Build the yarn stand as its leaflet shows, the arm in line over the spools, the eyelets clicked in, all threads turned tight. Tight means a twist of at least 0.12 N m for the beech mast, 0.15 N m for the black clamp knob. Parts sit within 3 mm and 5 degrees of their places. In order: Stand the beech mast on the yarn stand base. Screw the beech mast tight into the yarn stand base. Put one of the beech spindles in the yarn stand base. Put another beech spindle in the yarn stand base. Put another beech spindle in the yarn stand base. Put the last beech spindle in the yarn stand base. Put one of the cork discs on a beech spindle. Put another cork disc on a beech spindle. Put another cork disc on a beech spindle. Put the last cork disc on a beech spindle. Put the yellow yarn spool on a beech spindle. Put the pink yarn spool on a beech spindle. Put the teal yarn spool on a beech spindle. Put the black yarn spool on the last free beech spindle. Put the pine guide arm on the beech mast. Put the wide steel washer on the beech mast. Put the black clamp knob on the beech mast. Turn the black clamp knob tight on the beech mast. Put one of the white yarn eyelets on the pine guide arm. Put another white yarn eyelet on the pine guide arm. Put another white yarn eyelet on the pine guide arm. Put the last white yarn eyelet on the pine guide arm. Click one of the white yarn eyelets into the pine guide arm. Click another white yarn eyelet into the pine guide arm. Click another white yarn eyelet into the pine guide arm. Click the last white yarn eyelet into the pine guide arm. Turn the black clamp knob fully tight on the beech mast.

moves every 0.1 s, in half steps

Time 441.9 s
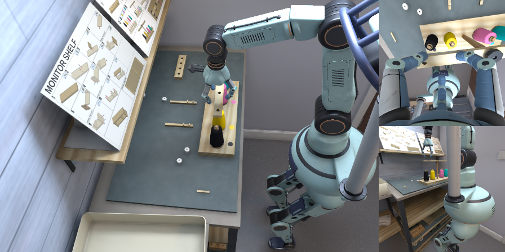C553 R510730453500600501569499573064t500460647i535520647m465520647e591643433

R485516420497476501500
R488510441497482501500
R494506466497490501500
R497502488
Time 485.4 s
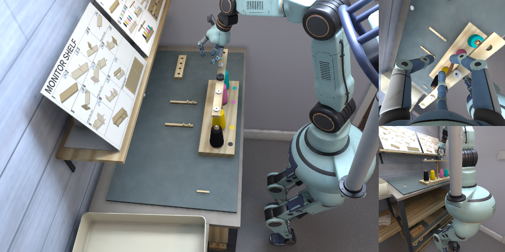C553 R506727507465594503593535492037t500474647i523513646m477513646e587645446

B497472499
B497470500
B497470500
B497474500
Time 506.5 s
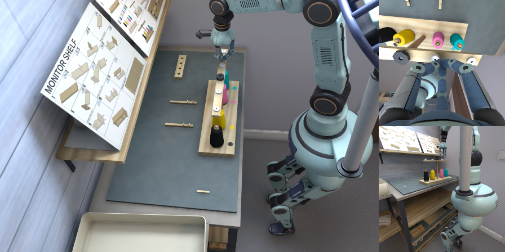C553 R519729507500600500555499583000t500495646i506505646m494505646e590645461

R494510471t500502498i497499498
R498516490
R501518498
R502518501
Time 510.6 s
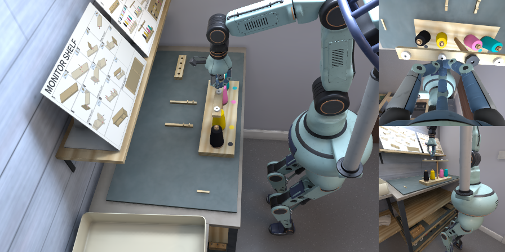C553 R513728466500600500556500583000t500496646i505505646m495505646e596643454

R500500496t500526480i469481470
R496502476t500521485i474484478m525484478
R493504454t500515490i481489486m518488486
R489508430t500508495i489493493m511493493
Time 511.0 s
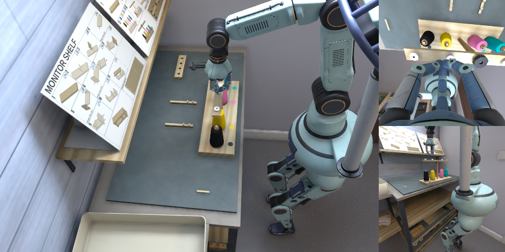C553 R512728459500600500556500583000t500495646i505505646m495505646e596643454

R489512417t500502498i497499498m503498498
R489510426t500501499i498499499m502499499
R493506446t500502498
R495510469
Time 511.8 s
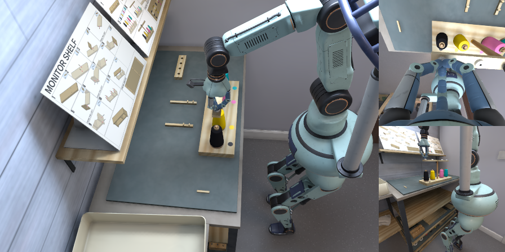C553 R510733444500600500556500583000t500493646i507505646m493505646e592644452

R497524501t500508496i491495495m509495495
Rt500519489i479488484m521488484
R499518502t500528482i469482472m531482472
R500506500t500527481i468481471m531482471
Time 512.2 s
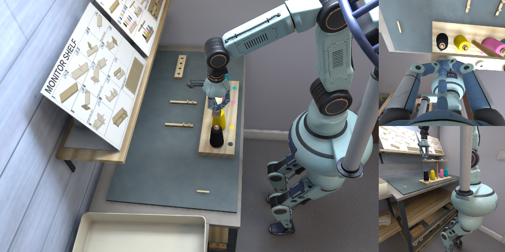C553 R509733443500600500556500583000t500496645i505505645m495505645e592644452

R502488501t500526482i469481472m531481472
R502472501t500499502i500498502m500498502
R502466501i499498502
R502478501m502497501
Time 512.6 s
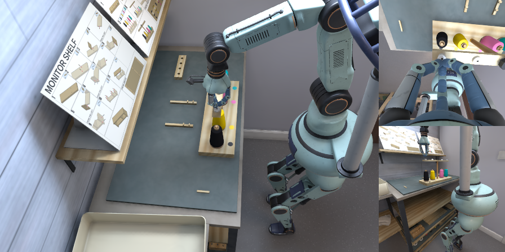C553 R510728444500600500556500583000t500493648i507505648m493505648e593644452

Rt500512493i486491490m514491490
Rt500524485i473483477m527484478
Rt500530478i466480467m534480467
R500498500t500528480i467481469m532481469
R499492502t500515488i479487481m521487481
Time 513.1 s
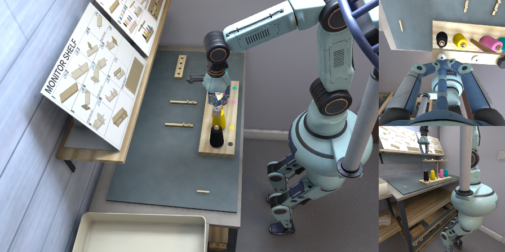C553 R510727444500600500555500583000t500496646i505504647m495504646e594644452

R501486507t500490498i503501496m497501496
R504490529t500475500i521512500m478512500
R508498553t500479501i523514502m477514502
R511502579t500480502i520512503m480512503
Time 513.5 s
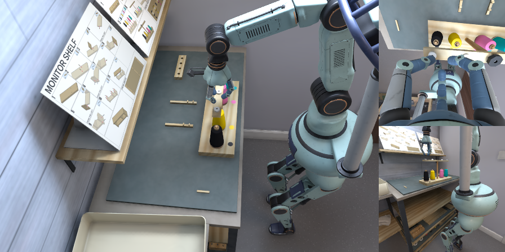C553 R511725450500600500556500583029t500476646i519511646m481511646e595643453

R514506595
R516506601
R516502601i501500500m499500500
R515502594
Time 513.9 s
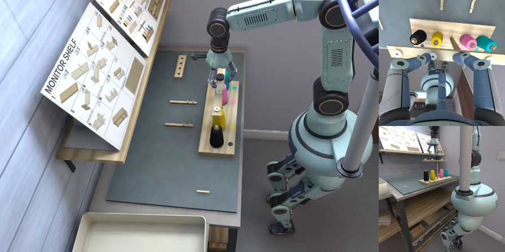C553 R514726472500600499556501583050t500467647i528517647m472517647e597643455

R514502582t500501500i499499500m501499500
R509508555
R504516529
R500528509
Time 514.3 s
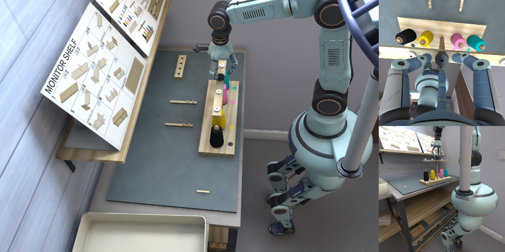C553 R516729485500600499556500583048t500468647i528516647m472516647e595643456

R499536502
R501526498
hold
hold
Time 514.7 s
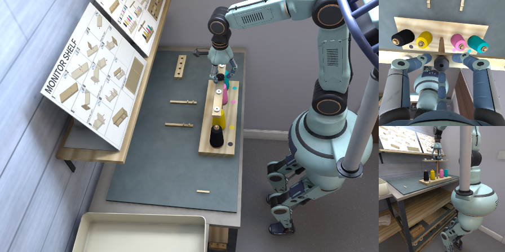C553 R516733484500600500556500583048t500468647i528516647m473516647e594644457

hold
Rt500506500i494497500m505497500
Rt500512500i489494500m511494500
Rt500512500i489493500m511494500
Rt500504499i495497498m505497498
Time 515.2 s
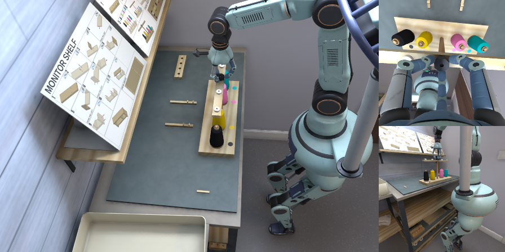C553 R516733484500600500556500583033t500476647i521513647m478513647e594644457

Rt500512494i485491491m515491491
Rt500522488i473484482m526484482
Rt500526485i469482477m531482478
R500498500500508500500t500526485i468482477m531481478
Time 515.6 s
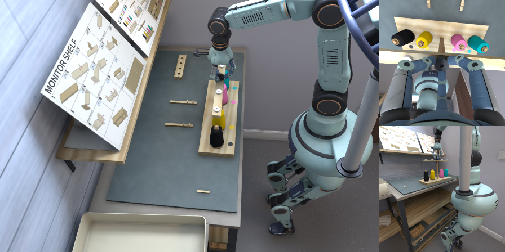C553 R516734484500600500555500583027t500478646i519510646m482511645e594644457

R501500498500518500500t500526485
R501500498500522500500
R500500500500522500500
R500500500500522500500
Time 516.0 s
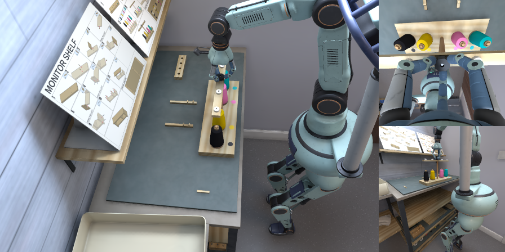C553 R516734484500600500567500574026t500479645i520508646m484513645e594644457

R500500500500520500500i465486477m527478479
R500500500500514500500
Ri464488477m525476479
hold
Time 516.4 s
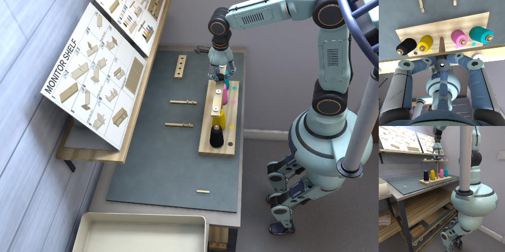C553 R516734484500600500574500568027t500479645i521507646m485514645e594644456

Ri463488476m524474479
hold
Ri463489477m524474479
hold
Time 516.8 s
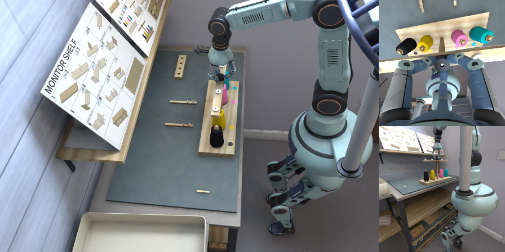C553 R516734484500600500573500568027t500479645i521508646m485514645e594644456

hold
R500500500500506500500i463490476m524473478
R500500500500510500500
R500500500500510500500
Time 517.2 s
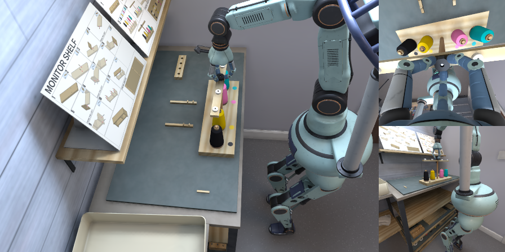C553 R516734484500600500575500566027t500479645i521508646m484513645e594644456

R500500500500510500500t501526485i462491476m523472478
hold
hold
R500500500
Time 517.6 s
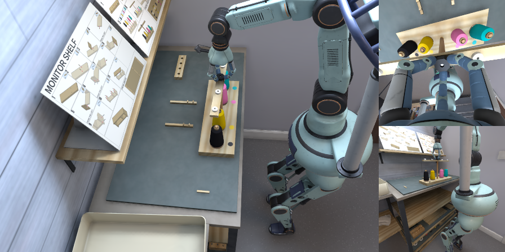C553 R516734484500600500577500563027t500479645i520509646m484513645e594644456

Rt501526486i462491476m523471478
hold
hold
hold
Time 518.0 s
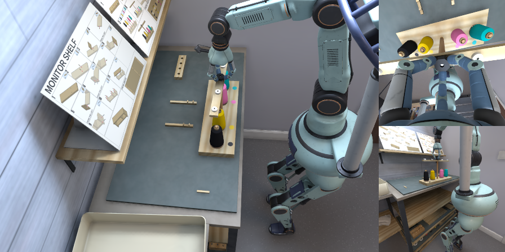C553 R516734484500600500577500563027t500479645i519510646m483512645e594644457

hold
hold
R500500500500486500500
R500500500500472500500
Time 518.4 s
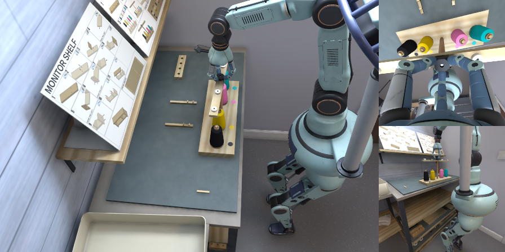C553 R516734484500600500574500567026t500479645i518511646m481510645e594644457

R500500500500480500500
R501500498
Rt501526486i468487478m529476478
hold
hold
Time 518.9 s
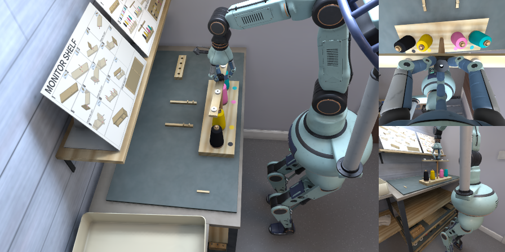C553 R515734484500600500567500574027t500479645i516513645m479509646e594644457

R502500496500494500500t501526486i468486478m530477477
R502500496500488500500
R503500499500492500500t501526486i469484478
hold
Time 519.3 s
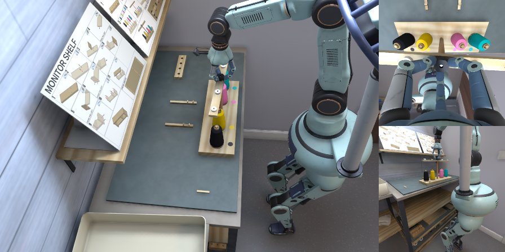C553 R515734485500600500562500579026t500479645i515513645m478508646e594644457

R502500496t501526485i471483478m531480477
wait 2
R504500497500498500500i471482478m532481477
R504500497500494500500
hold
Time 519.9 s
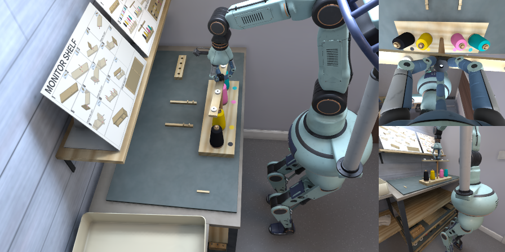C553 R515734484500600500561500580026t500479645i515513645m479508646e594644457

Ri472481479m533482477
hold
hold
Ri473480479m534483477
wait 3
Ri473479479m534484477
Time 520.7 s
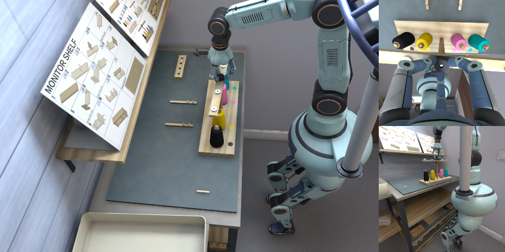C553 R515734484500600500560500580026t500479645i515513645m479508646e594644457

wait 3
Ri473478479m534484477
hold
hold
Rm535485477
Ri474477478
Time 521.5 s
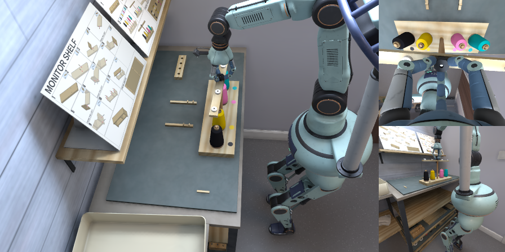C553 R515734484500600500560500580026t500479645i516512645m480509646e594644457

hold
R501500498500498500500
hold
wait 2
Rt499526485i474477478m535486476
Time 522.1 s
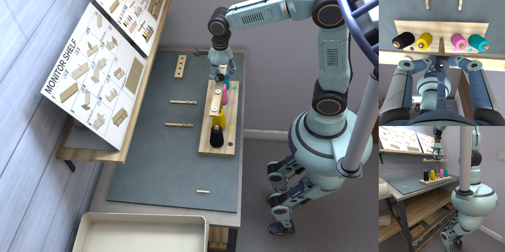C553 R515734484500600500560500580026t500479645i516512645m480509646e594644457

hold
hold
R501500498500498500500
R501500498500496500500
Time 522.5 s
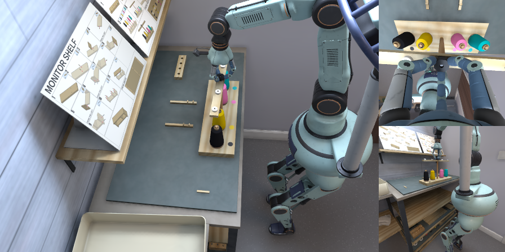C553 R515734484500600500560500580026t500479645i516512645m480510645e594644457

hold
hold
R501500498500496500500t499526486i474476478m535487477
R501500498500494500500
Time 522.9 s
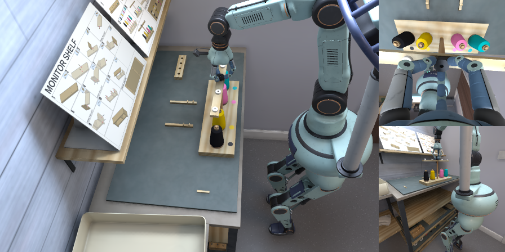C553 R515734484500600500558500581026t500479645i516511645m480510645e594644457

hold
hold
hold
R501500498500514500500
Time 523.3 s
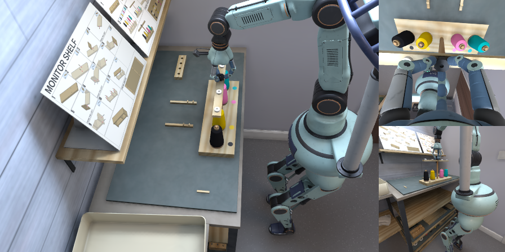C553 R515734484500600500557500582026t500479645i517511645m481511645e594644457

R501500498500526500500
R501500498500518500500
R500500500500506500500
Rt499526485i469479477m531483478
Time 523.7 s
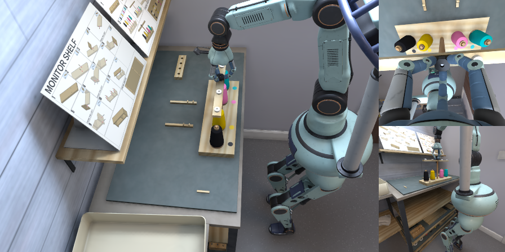C553 R516734484500600500568500573026t500479645i520509646m484513645e594644457

hold
hold
R500500500500502500500t499526485i469480477m530482478
R500500500500506500500
hold
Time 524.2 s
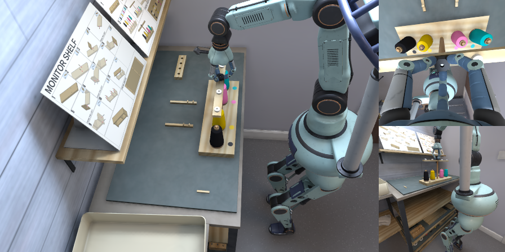C553 R516734484500600500570500572026t500479645i520508646m484513645e594644457

R500500500500502500500i468481477m529481479
hold
hold
Rt499526485i467482477m529480479
hold
hold
hold
Ri467483477m528479479
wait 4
Ri466484477m528479479
hold
hold
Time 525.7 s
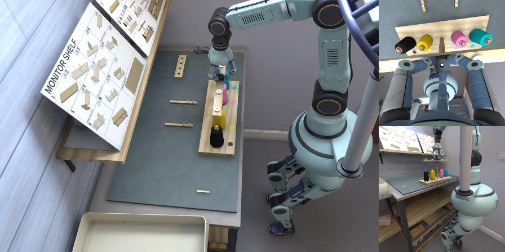C553 R516734484500600500570500572026t500479645i519509646m483512645e594644456

hold
Ri466484477m528478479
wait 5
Ri466485476m527477478
hold
hold
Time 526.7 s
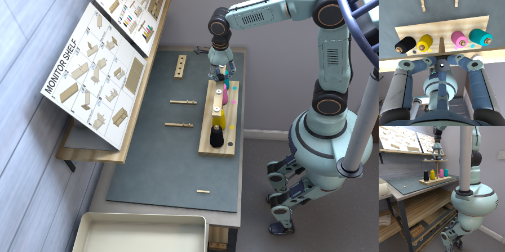C553 R516734484500600500570500572026t500479645i519510646m482512645e594644456

R500500500500498500500t500514494i481492491m515488492
R500500500500494500500t500501500i500499500m501500500
R500498500t500498500i502501500m499501500
R500494500t500496500i504501500m497502500
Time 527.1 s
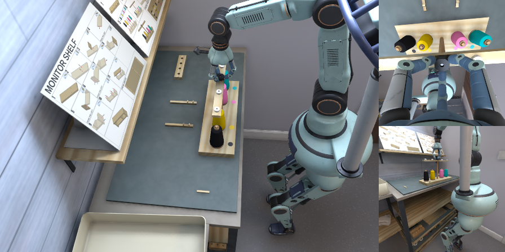C553 R516733484500600500568500574031t500477646i521511646m481513646e594644456

R500478500t500489500i509505500m491505500
R500462500t500484500i513508500m485507500
R503460499t500488500i510507500m488505500
R507464499t500494500m493503500
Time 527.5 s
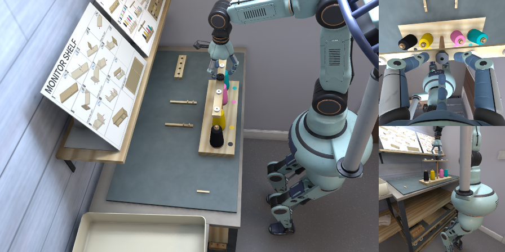C553 R516726484500600500568500573059t500462646i532518646m468519646e596643456

R517456497
R526446497
R531440495
R531438495
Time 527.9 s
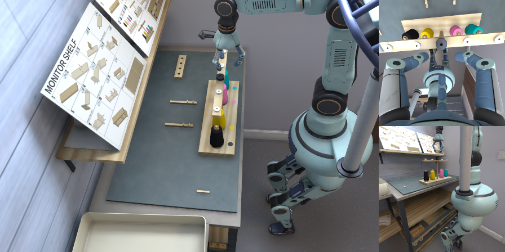C553 R521716483500600500568500573060t500462646i533519646m467519646e602642454

R529446496
R521460497
R510478498
hold
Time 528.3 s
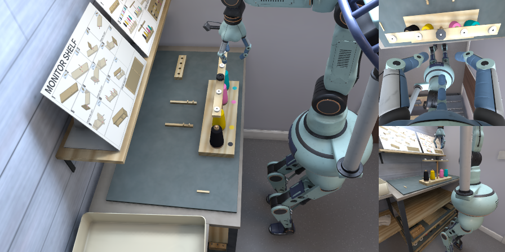C553 R526706483500600500568500573060t500462646i533519646m467519646e607641452

R500500500
hold
hold
hold
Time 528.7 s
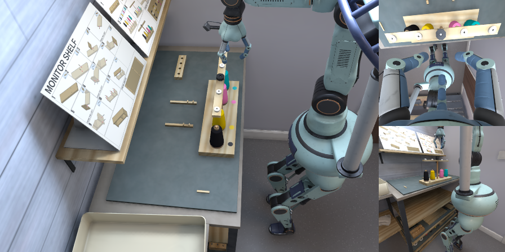C553 R526706483500600500568500573060t500462646i533519646m467519646e607641452

hold
hold
hold
hold
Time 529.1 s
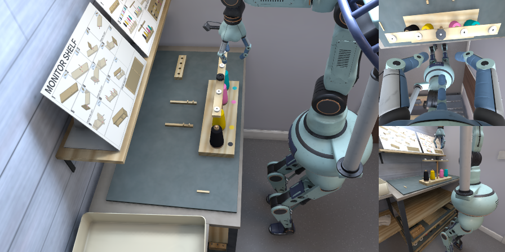C553 R526706483500600500568500573060t500462646i533519646m467519646e607641452

done
